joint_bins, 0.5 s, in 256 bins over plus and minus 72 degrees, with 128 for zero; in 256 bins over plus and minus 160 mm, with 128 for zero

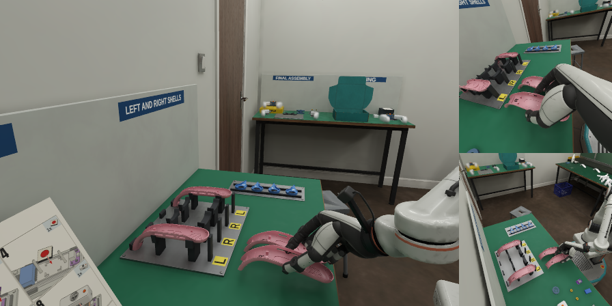R joints -49 -1 125 -84 77 153, 540 219 66, 68 18 -71, 23 -97 -3, 27, tips 21 33 177, 22 100 178, 9 61 91, -14 59 81, -31 59 74. Torso joints 291. Base. Camera 425 784 476, 41 -86 -29, -90 -43 1

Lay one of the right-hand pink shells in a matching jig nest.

141 131 99 138 135 88 23 128 128 128 128 128 128 128 129 127 128 129 127 128 128 128 128 128 128 128
